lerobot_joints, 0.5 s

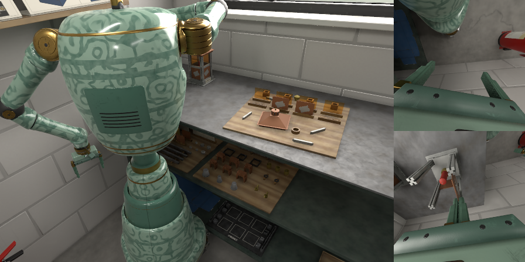R joints 101 22 -99 99 112 -81 48, 478 -15 1081, 16 21 -96, -80 60 0, 1. L joints -10 52 -54 97 33 -55 103, 131 324 646, 1 1 -100, -56 83 0, 110. Torso joints 401. Base. Camera -871 -263 1497, 84 4 -54, 1 -100 -6
{"right_j1.pos": 101.3, "right_j2.pos": 21.7, "right_j3.pos": -98.7, "right_j4.pos": 98.6, "right_j5.pos": 112.2, "right_j6.pos": -81.3, "right_j7.pos": 48.0, "right_grip.pos": 1, "left_j1.pos": -10.0, "left_j2.pos": 51.7, "left_j3.pos": -54.3, "left_j4.pos": 96.8, "left_j5.pos": 33.2, "left_j6.pos": -54.8, "left_j7.pos": 103.4, "left_grip.pos": 100, "t1.pos": 401.1, "forward.pos": 0.0, "left.pos": 0.0, "turn_left.pos": 0.0}

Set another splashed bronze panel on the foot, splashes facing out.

{"right_j1.pos": 91.6, "right_j2.pos": 20.6, "right_j3.pos": -103.0, "right_j4.pos": 96.1, "right_j5.pos": 99.1, "right_j6.pos": -73.1, "right_j7.pos": 46.3, "right_grip.pos": 0, "left_j1.pos": -9.9, "left_j2.pos": 51.5, "left_j3.pos": -54.4, "left_j4.pos": 96.4, "left_j5.pos": 33.2, "left_j6.pos": -54.6, "left_j7.pos": 103.2, "left_grip.pos": 100, "t1.pos": 402.6, "forward.pos": 0.1, "left.pos": 0.1, "turn_left.pos": 0.0}
